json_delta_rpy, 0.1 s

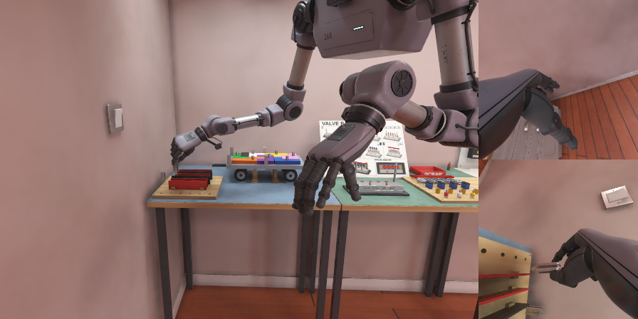R 498 -453 128, 46 -44 -77, 81 56 16, 3, tips 14 33 124, 21 58 126, 5 44 63, -12 42 56, -28 40 51. L 340 301 222, -1 9 -100, -100 4 2, 96, tips 15 12 123, 26 -105 124, 5 -106 125, -16 -106 122, -40 -102 103. Base. Camera 658 681 415, -35 -90 -24, -93 36 0

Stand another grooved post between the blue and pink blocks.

{"right": {"position": {"x": -16.3, "y": 1.4, "z": 0.4}, "rotation": {"roll": 0.0, "pitch": -0.2, "yaw": -4.3}, "grip": 0.00}}
